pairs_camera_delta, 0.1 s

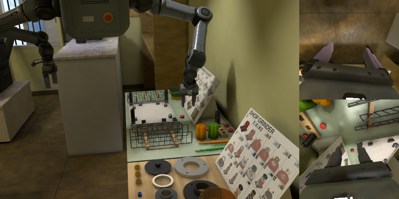R 216 24 1625, 2 81 58, -100 7 -7, 48. L -607 -96 1795, 5 94 34, 10 -34 94, 94. Base. Camera 742, -4 -94 -34

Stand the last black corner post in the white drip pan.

R: position x=+54 y=+1 z=-9 rotation rx=+2.5 ry=-0.1 rz=-0.1 | L: position x=+0 y=+0 z=+0
